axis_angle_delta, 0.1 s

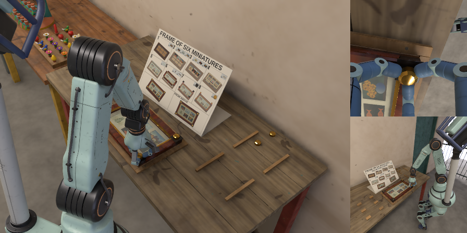R 286 21 40, 0 0 -100, -67 74 0, 21, tips 0 -19 132, 16 8 132, -16 8 132. Base. Camera -453 -441 1075, 67 29 -69, 41 -91 1

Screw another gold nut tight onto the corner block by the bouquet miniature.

position: 0.0 0.0 0.1; rotation: 0.00 0.00 -1.00 6.5; gripper: 0.5; thumb: 0.0 0.3 -0.1; index: -0.5 -0.1 -0.2; middle: 0.7 -0.4 -0.4
